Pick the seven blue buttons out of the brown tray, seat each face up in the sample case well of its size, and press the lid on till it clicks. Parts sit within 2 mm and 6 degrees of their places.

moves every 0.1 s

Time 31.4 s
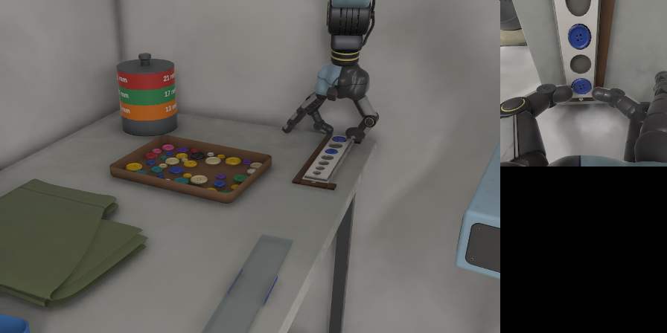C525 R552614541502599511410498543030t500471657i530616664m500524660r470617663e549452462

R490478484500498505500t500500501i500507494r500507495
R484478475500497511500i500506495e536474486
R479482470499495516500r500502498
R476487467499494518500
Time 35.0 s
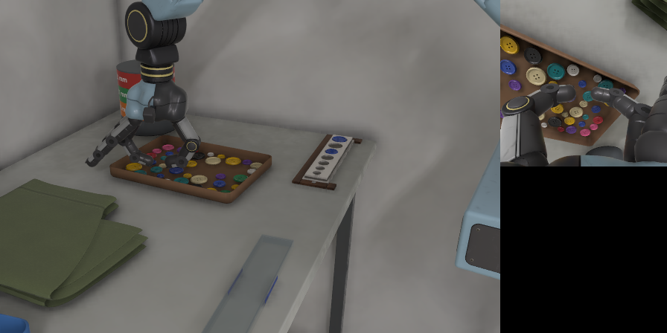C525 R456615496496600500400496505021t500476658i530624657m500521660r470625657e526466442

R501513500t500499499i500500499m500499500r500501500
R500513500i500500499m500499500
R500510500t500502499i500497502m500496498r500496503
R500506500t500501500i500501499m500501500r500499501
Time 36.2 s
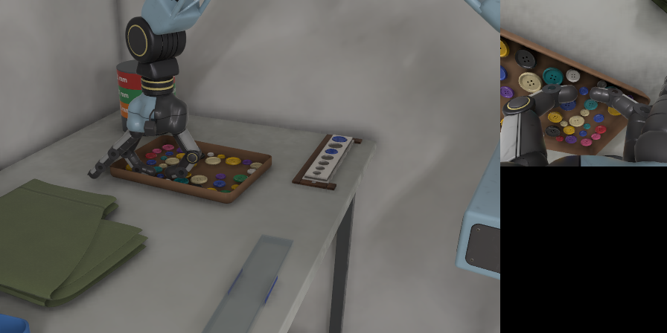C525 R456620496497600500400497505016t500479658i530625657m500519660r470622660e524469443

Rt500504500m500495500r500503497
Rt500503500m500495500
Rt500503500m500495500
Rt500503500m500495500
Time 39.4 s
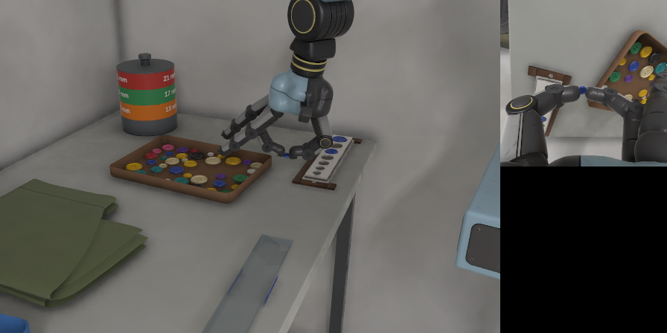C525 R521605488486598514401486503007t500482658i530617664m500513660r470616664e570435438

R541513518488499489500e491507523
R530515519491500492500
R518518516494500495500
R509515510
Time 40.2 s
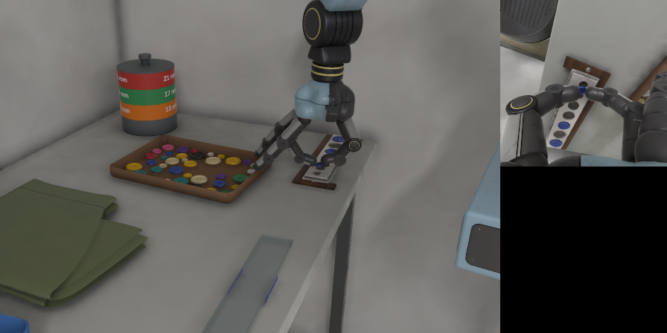C525 R535612495497600500400497503007t500482658i530617664m500513660r470616664e565440449

R499505501
R499508501
R499510501
R499507500
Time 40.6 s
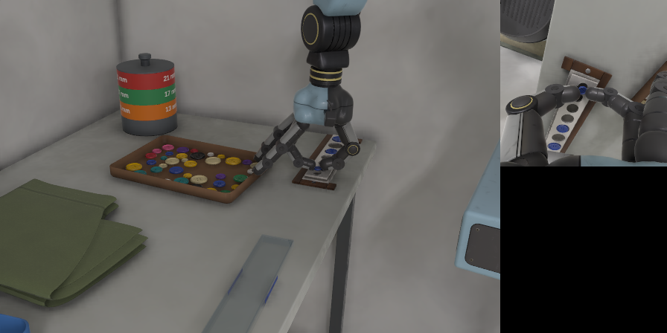C525 R534615496498600500400498503007t500482658i530617664m500513660r470616664e563441451

R500505500
R500504500
hold
hold
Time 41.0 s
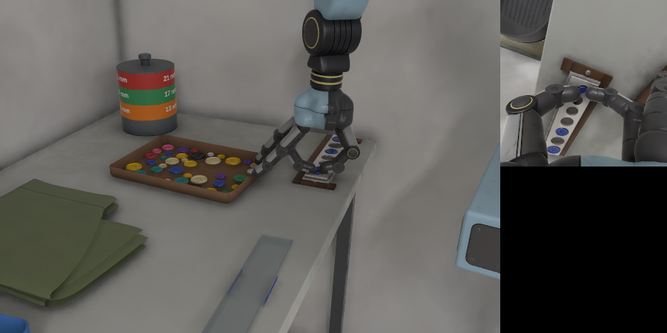C525 R535617495497600500400497503007t500483658i530617664m500513660r470616664e563442453

hold
R499500500m500499499
R499499500t500500501i500501500m500499500
R500498500t500499500m500501500
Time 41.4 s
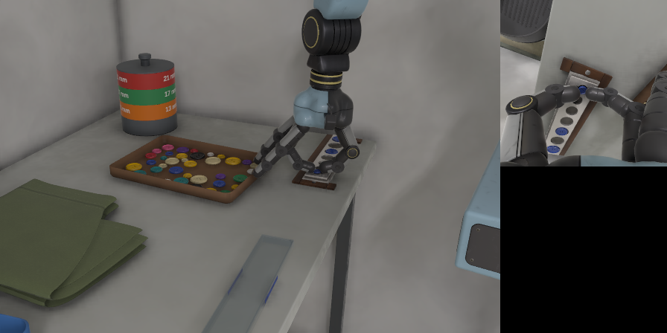C525 R534616495497600500400497503007t500482658i530617664m500513660r470616664e563442453

R500497500i500501500
R500494500t500498500i500499501m500502500
R499490499500499500500t500496500i500503498m500506500r500504497
R496486495502493501500t500492500i500505496m500509500r500506495
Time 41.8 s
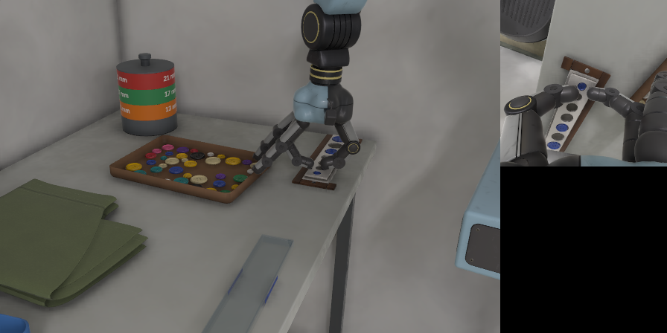C525 R534613495497600500400497502013t500480658i530617664m500517660r470618662e564440451

R491485491503487502500t500490501m500511500r500507495
R487488489505483502500t500493500i500505495r500505496
R485492490506481503500i500504496r500503498
R483495492506481504500
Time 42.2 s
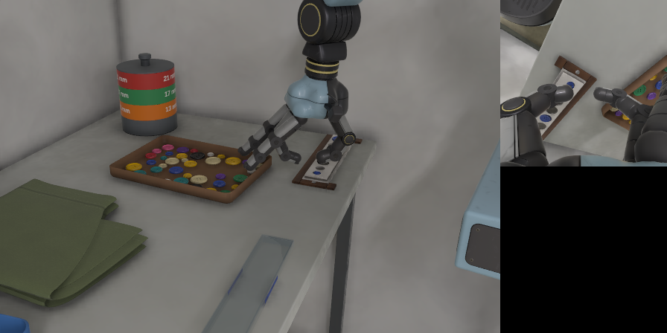C525 R529609491493600506403494477030t500472658i530623658m500526660r470623659e569437446

R482495494506481505500r500503497
R480496496507481505500r500502498
R479497497507481505500r500502498
R477498498507481505500r500503497
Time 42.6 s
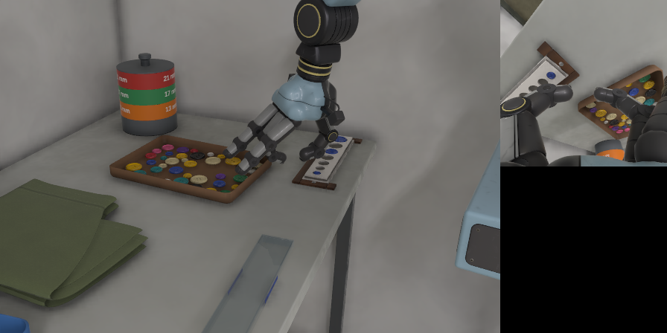C525 R520608490484598512413491452031t500471658i530624657m500526660r470622659e572436446

R475499501507481505500
R473499502508482505500
R472499503509482505500
R471499503510483506500
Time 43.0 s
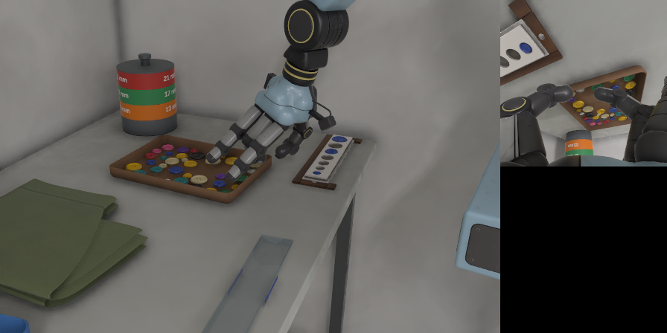C525 R509607491474595517429493430031t500471658i530624657m500526660r470622659e571437449

R469499505510483507500
R466500506510483507500
R464500508510483505500
R461500508507483499500
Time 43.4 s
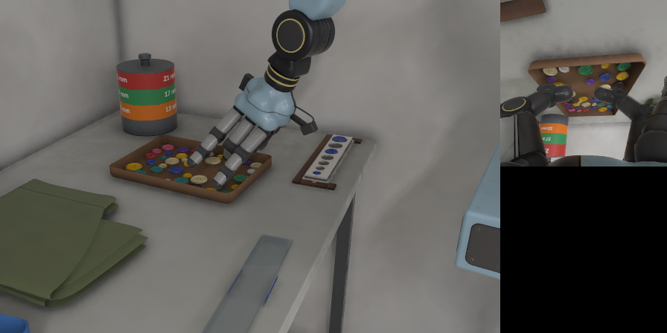C525 R495607494463590522448499415031t500471658i530624657m500526660r470622659e567440453

R459500509503484493500
R461500510500485488500
R465500510497487486500e474515504
R468499510495488484500e473517507
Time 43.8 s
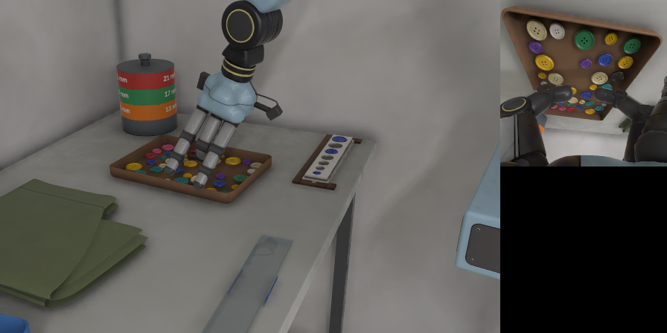C525 R480608497474596514467505406031t500471658i530624657m500526660r470622659e557445454

R468500509494489484500e471521511
R469501510494490483500e469525515
R469502509494490484500e468528517
R470504509495490488500e471528516
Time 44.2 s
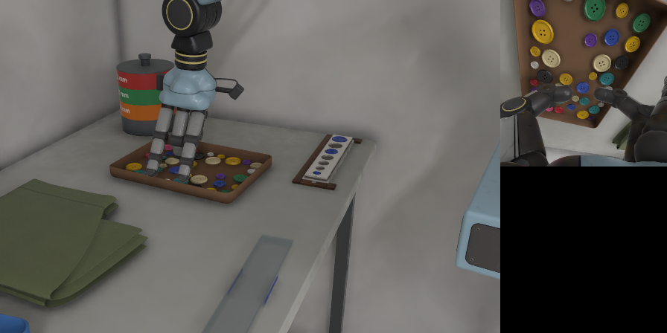C525 R468608501495600503483502402031t500471658i530624657m500526660r470622659e545454459

R474506507496492492500
R485504504498495496500
hold
hold
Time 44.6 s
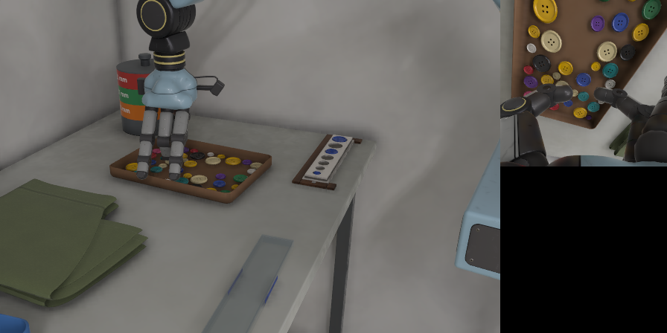C525 R463610502500600500489500401031t500471658i530624657m500526660r470622659e539461463

R500499500
hold
R500507500
R500520499
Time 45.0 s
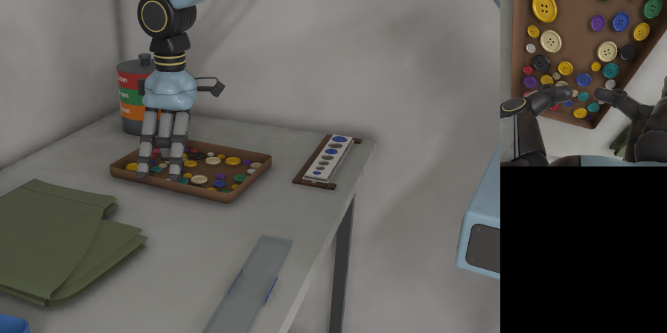C525 R463611502500600500489500401031t500471658i530624657m500526660r470622659e539461463

R499527499
R499522499
R500513500
R501508500
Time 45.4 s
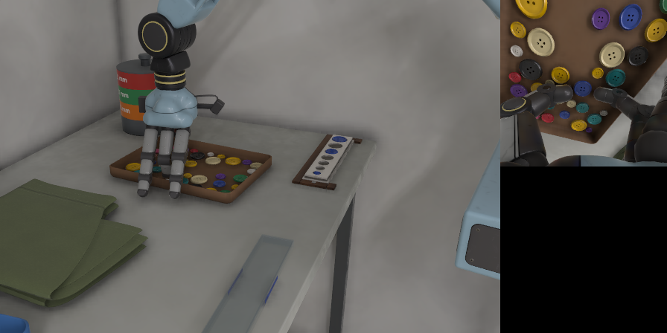C525 R463619502500600500489500401031t500471658i530624657m500526660r470622659e535465465

R500505500
R500502500
hold
hold
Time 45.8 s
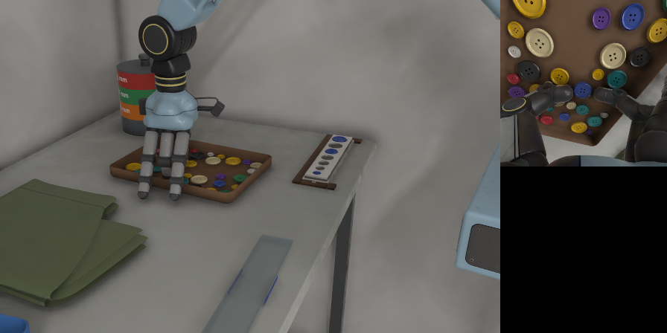C525 R463620502500600500489500401031t500471658i530624657m500526660r470622659e535466465

Rt500502500m500499500r500502498
Rt500505500m500495500
hold
Rt500504500
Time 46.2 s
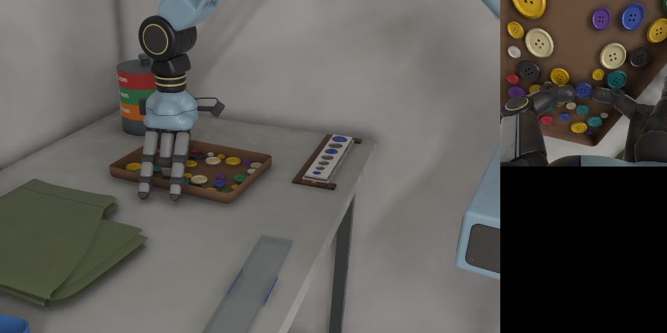C525 R463620502500600500489500401024t500475658i530624657m500523660r470621660e535466465

Rt500503500m500496500
Rt500499500i500499501m500498500
Ri500496504r500501499
Ri500494505m500499499r500499500
Rt500501499i500494505m500498499
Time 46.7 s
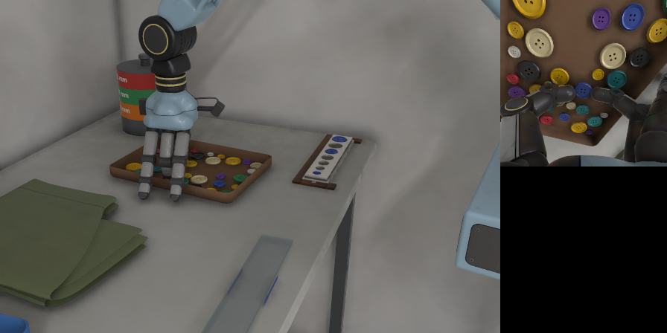C525 R463620502500600500489500401024t500475658i530620661m500522660r470618663e535466465

Ri500497502r500500499
R500500500i500497502m500498500
Rr500503498
R500498500
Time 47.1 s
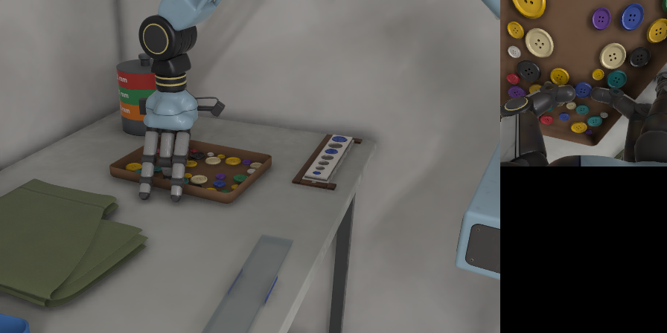C525 R463620502500600499489499401023t500475657i530617663m500521660r470617664e535466465

R500495500
R500489500i500499501
R500484500
R505480497501503501500
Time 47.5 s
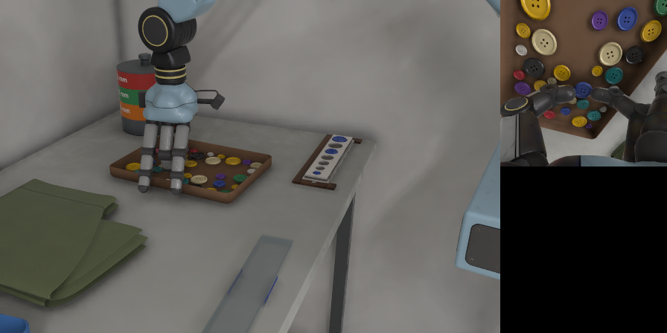C525 R463615502500600500489500401022t500475657i530616664m500521660r470618663e536464465

R514478494502507503500
R522480490503511507500t500501500m500498499
R525485490504513511500
R526490490504513513500
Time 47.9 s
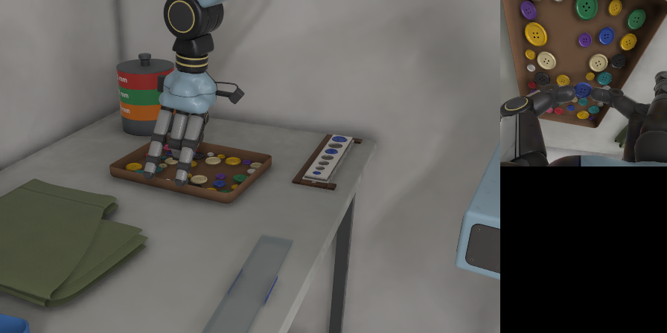C525 R471608498489599506473502404022t500475658i530616664m500521660r470618663e545454458

R526493490504513514500
R526494491504513514500
R527495491503514514500
R527496492502514514500
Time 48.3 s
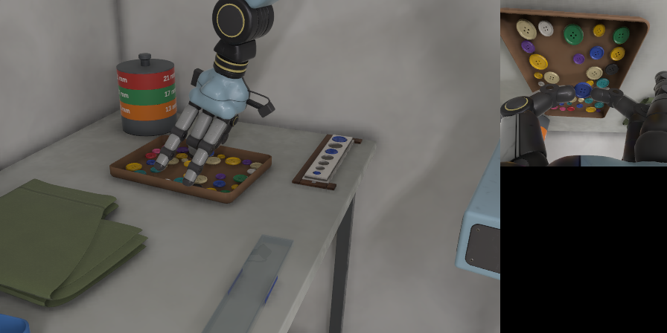C525 R481606495472595514455500411022t500475658i530616664m500521660r470618663e557445452

R528497493502515514500
R529497495500515512500
R530497495498516510500
R531497498496517508500
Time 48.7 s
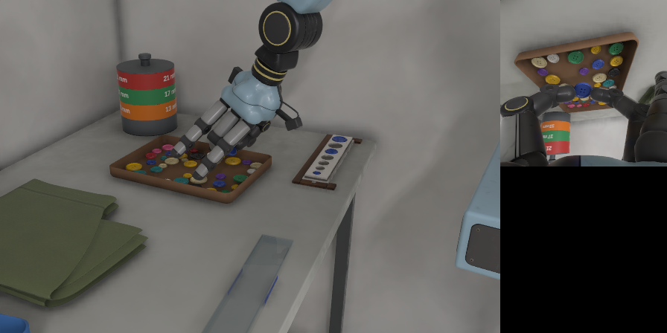C525 R493604493461590522437491423022t500475658i530616664m500521660r470618663e566440451

R531498498494518504500
R530498500492518501500
R529498502491517498500
R527498504491517497500
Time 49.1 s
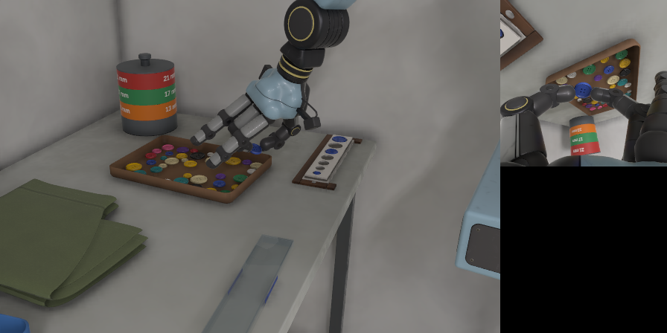C525 R504603493466591522420484442022t500475658i530616664m500521660r470618663e574437451

R526499505491518497500
R526499507491519498500
R527499510492519498500
R527500511493519499500
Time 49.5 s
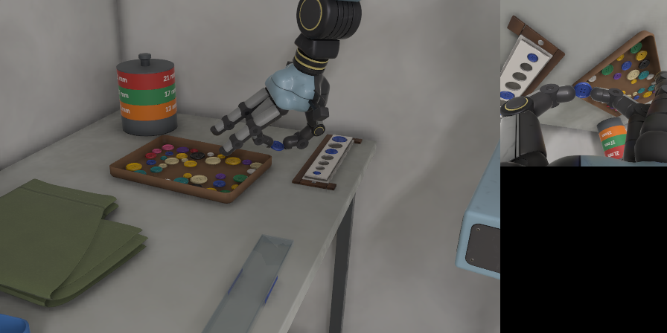C525 R515603496473595519408480467022t500475658i530616664m500521660r470618663e577435449

R526501512494519500500
R526501515495519500500
R525501517495520500500
R524502517495520500500
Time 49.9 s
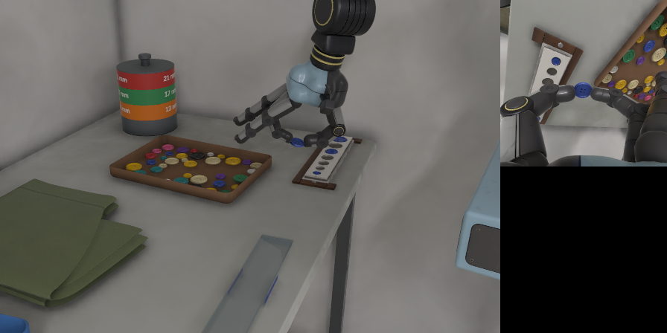C525 R524603501477596518403478492022t500475658i530616664m500521660r470618663e579434449

R524502519495519499500e494501498
R523502521495519498500e489503498
R521502522495519498500e486504500
R521504525494519497500e484506504
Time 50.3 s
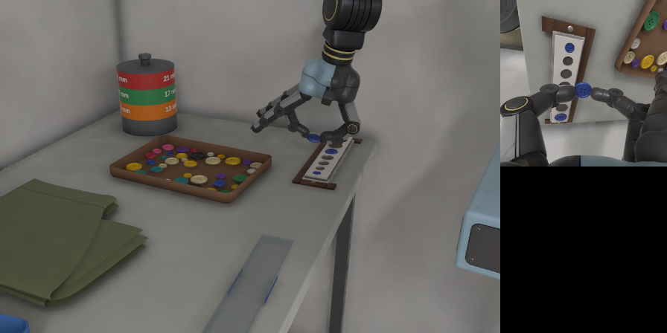C525 R534604509483597517404480520022t500475658i530615664m500521660r470618663e577435449

R520504526493518497500e482508507
R518505527493518496500
R518505528493518496500
R517507529492518496500
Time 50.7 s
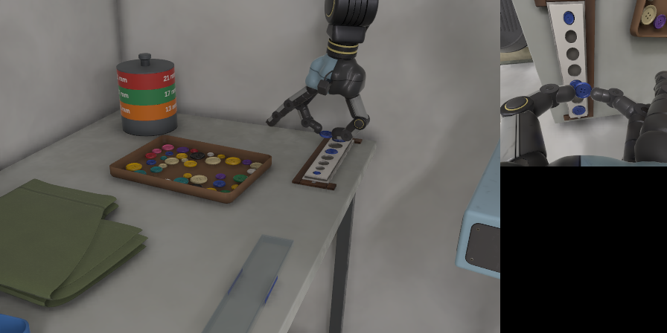C525 R542606521492599509413489548022t500475658i530615664m500521660r470618663e569439453

R517508530492518495500
R515511528493516496500
R511514523496513497500
R508512515498508499500
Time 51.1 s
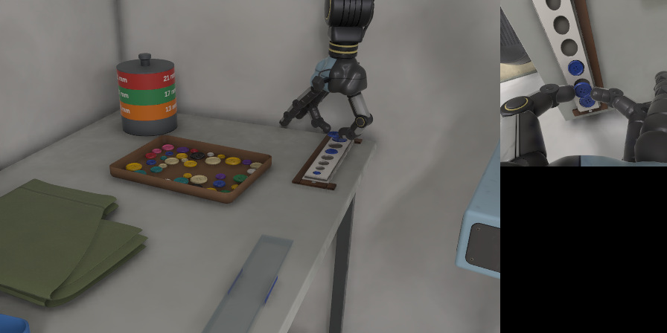C525 R548610530498600502424497565022t500475658i530615664m500521660r470618663e561445462

R503507507
hold
R500500499501500500500
hold
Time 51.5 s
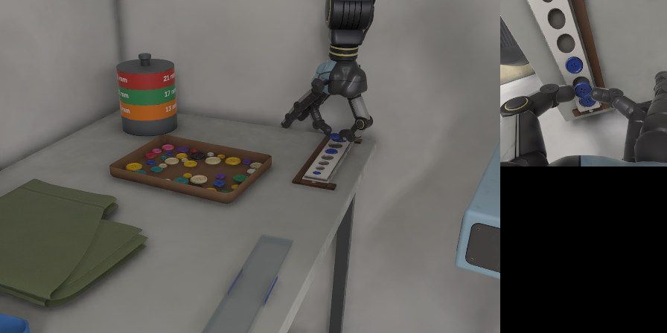C525 R549612532498600502426498567022t500475658i530615664m500521660r470618663e559447464

hold
R501506500
R501511499
R501512499
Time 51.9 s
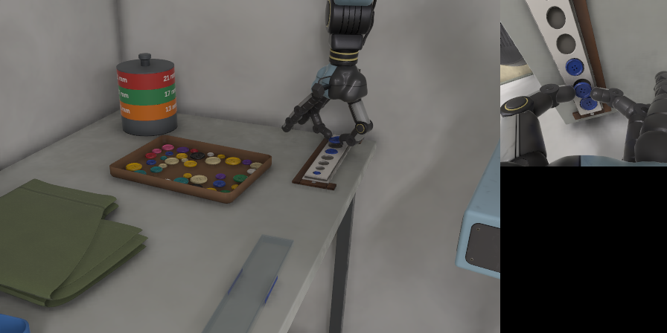C525 R549615532498600502426498567022t500475658i530615664m500521660r470618663e559448466

R501508500
R501505500
R500504500
hold
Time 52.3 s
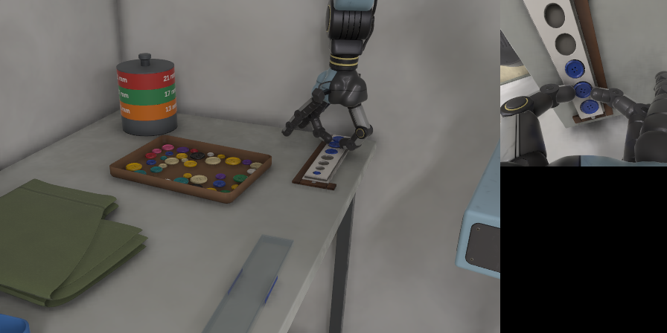C525 R549617532498600502426498567022t500475658i530615664m500521660r470618663e558449467

hold
R500500500r500501499
R500499500m500499500
R500498500t500499500m500501500r500501500
R500496500r500501499
R500493500t500498500m500502500
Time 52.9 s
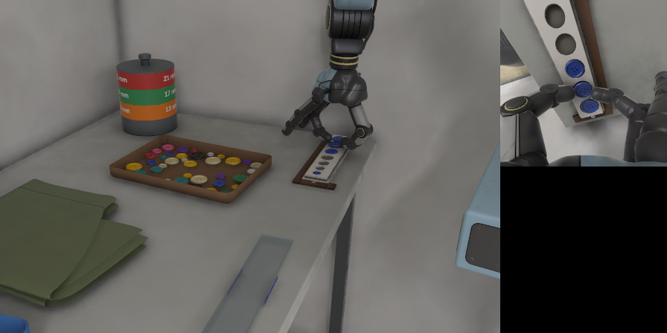C525 R549616531498600502426498567023t500475658i530615664m500521660r470617663e558449467

R499489499500501500500t500497500i500503498m500504500r500503498
R495483496501505502500t500498500i500506496r500505496
R490478492501510504500i500506495r500505496
R487480489502514507500i500505496r500504497
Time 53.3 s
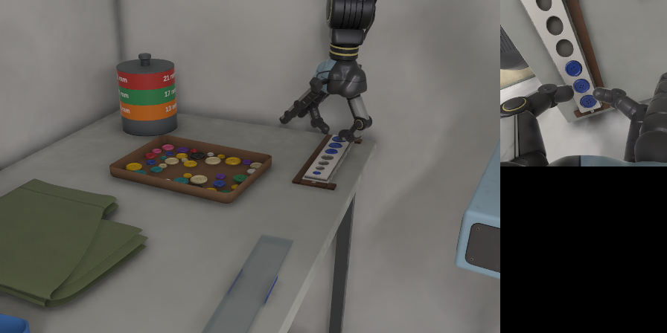C525 R547610530496600503431495572028t500473657i530621661m500525660r470622660e561445462

R485485487503515510500i500504496e519486483
R485490487503516512500r500502498
R485492487502516513500i500505496
R485493488501516513500i500503497
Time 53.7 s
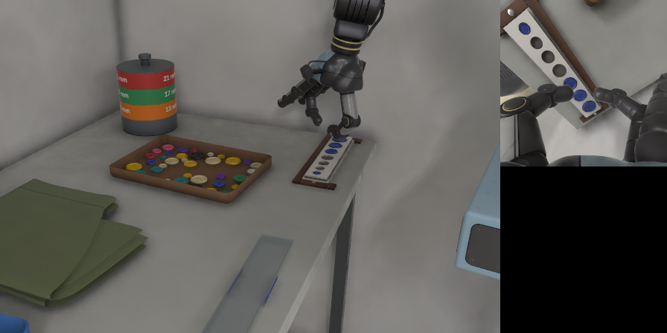C525 R541605525483598510450483585029t500473658i530621660m500525660r470622659e570440457

R484494488500516512500i500504497r500503497
R484495486499516512500
R483496486497516512500
R483496487496516512500
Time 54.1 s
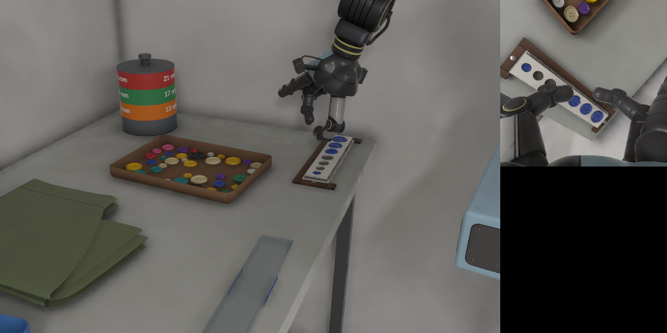C525 R534603520470594514474478594029t500472658i530625657m500525660r470622659e578436457

R482496487495516511500
R481497486493516509500
R481497486492517508500
R480497485491517507500
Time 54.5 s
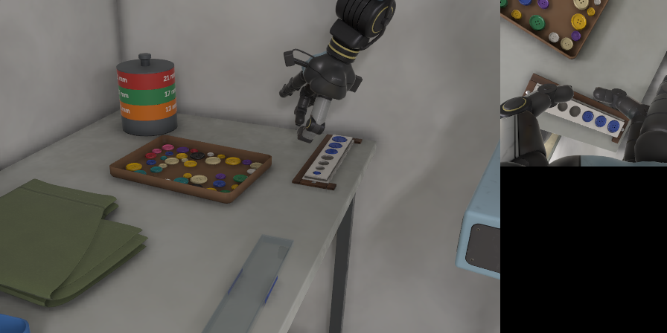C525 R526602515462591515499484599029t500472658i530624658m500525660r470622659e580436457

R480498485490517506500
R480498486490516506500
R480499486490516505500
R481499486490516505500
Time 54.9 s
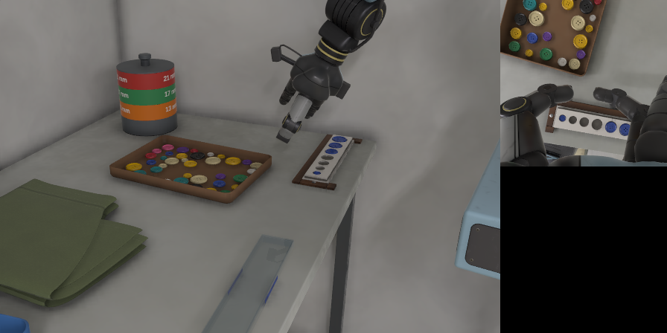C525 R519601510459590512521496598029t500472658i530624658m500525660r470622659e579436455

R480500486490516505500
R480500486490516506500
R480500486489517505500
R481501486489517503500
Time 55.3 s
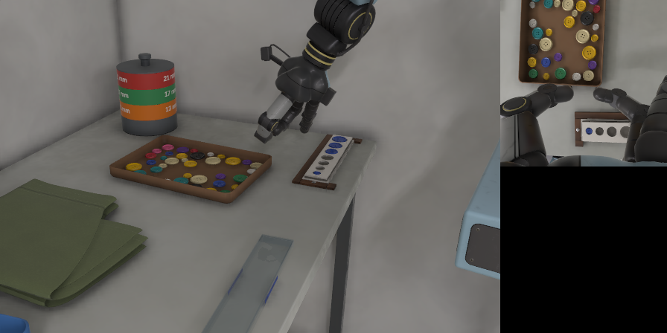C525 R511601504455589510543511590029t500472658i530624658m500525660r470622659e577436455

R480502486489516501500
R482501488491514499500
R485500490492511497500e489502493
R488500492493510496500e484502487
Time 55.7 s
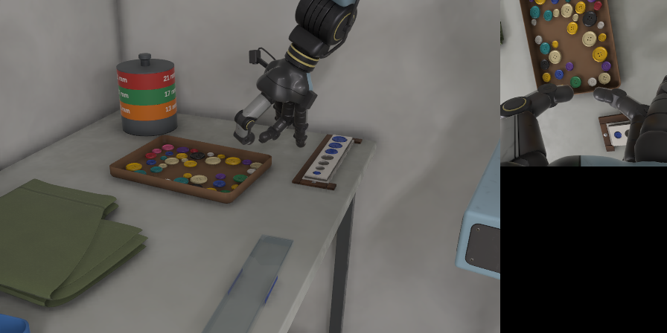C525 R503602498458590507562524574029t500472658i530624658m500525660r470622659e573437454

R488501492493509496500e482503484
R489502492494509495500e481504483
R489502493495509494500e481505482
R489502493495509493500e480505481
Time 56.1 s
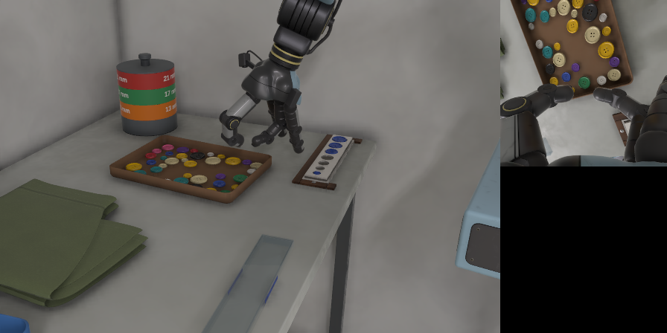C525 R499602495465593504573525564029t500472658i530624658m500525660r470622659e566439447

R489502493495509492500e479506481
R490502493496509491500e479507482
R489502493496509490500e478508482
R487503492496510489500e475511482
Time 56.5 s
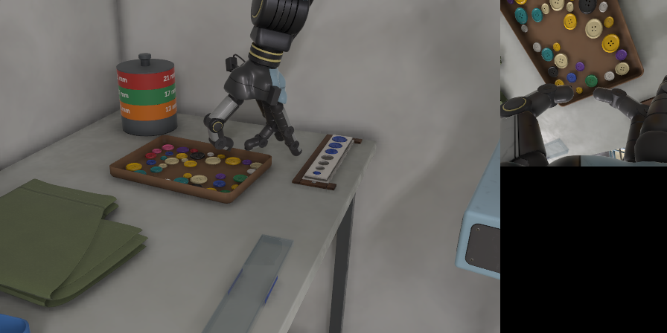C525 R495603492476597502583519553029t500472658i530624658m500525660r470622659e558441440

R486504491497512488500e472513482
R485506491498513486500e471516483
R485508490498513486500e468519483
R486513491498513489500
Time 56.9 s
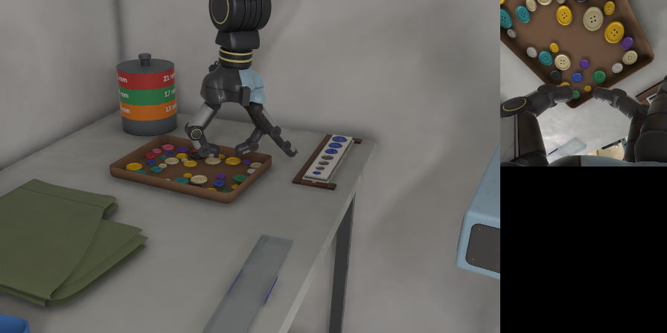C525 R490605489492600501592507539029t500472658i530624658m500525660r470622659e546448433

R488514492499511494500
R494510496500506497500
hold
hold
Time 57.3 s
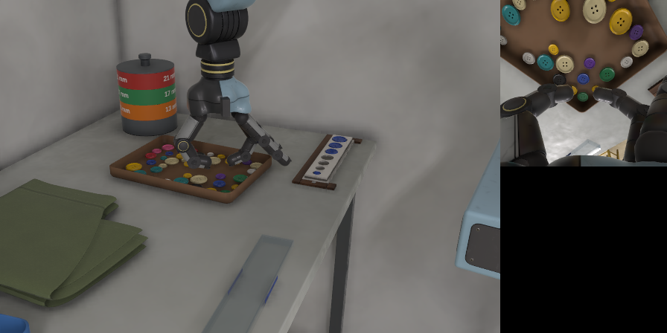C525 R486610487501600500596499528029t500472658i530624658m500525660r470622659e539453430

R500500500
hold
R500503500t500502500m500499500r500503498
R500514501i500499500m500497499r500502498
